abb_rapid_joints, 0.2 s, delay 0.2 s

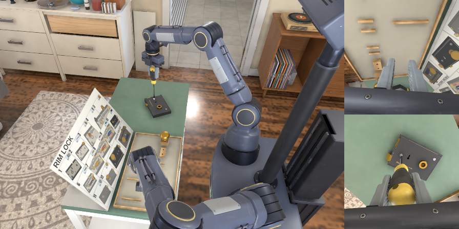R joints 14 36 -25 63 -2 74 -94, 501 -505 192, -1 1 -100, -87 50 1, 33. L joints 22 49 50 111 -57 34 -33, 452 2 116, 15 -49 -86, 98 -2 19, 22. Torso joints 565. Base. Camera 290 564 948, 7 -72 -69, -99 -12 3
T_ROB_R: MoveAbsJ [14.4,35.6,-25.3,62.5,-1.8,73.6,-93.6], vmax, fine, tool0;
T_ROB_R: g_MoveTo 33.3;
T_ROB_L: MoveAbsJ [22.1,48.8,50.4,111.1,-57.4,33.9,-33.4], vmax, fine, tool0;
T_ROB_L: g_MoveTo 21.9;
Set_torso [564.8];
Set_base [0.0,0.0,0.0];

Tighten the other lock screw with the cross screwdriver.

T_ROB_R: MoveAbsJ [14.7,35.9,-25.2,63.1,-1.7,72.7,-93.7], vmax, fine, tool0;
T_ROB_R: g_MoveTo 0.0;
Set_base [0.0,-0.1,0.0];
